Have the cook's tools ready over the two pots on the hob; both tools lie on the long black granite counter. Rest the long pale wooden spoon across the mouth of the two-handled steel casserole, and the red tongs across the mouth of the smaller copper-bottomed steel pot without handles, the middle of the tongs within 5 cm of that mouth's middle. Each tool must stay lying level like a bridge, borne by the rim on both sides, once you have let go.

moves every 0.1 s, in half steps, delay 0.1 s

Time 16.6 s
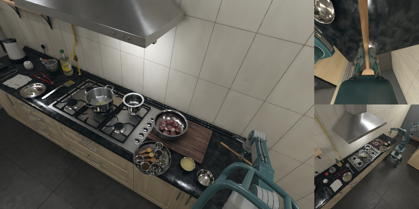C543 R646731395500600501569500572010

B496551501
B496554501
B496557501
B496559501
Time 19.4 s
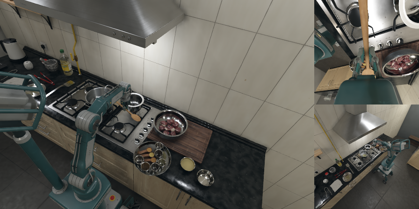C543 R455731482500600500568500574010

B496556501
B496554501
B496550501
B497546501
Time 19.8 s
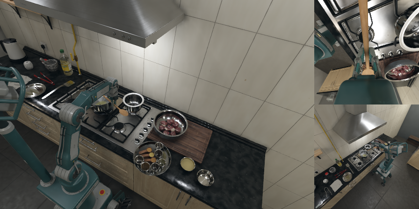C543 R432731491500600500567500574010

B497543500
B498539500
B498536501
B498532501
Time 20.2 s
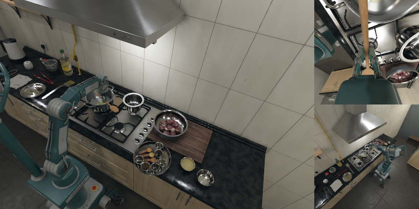C543 R416731499500600500567500574010

B498528500
B498523500
B499519500
B499516500
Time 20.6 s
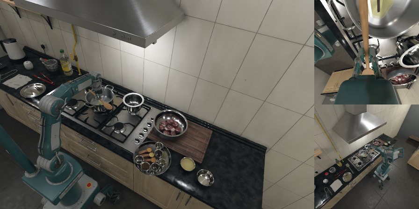C543 R405731503500600500567500574010

B499512501
B499507501
hold
hold
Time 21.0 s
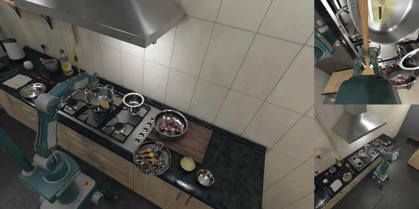C543 R400731505500600500567500574010

hold
hold
hold
R499502523500492500500
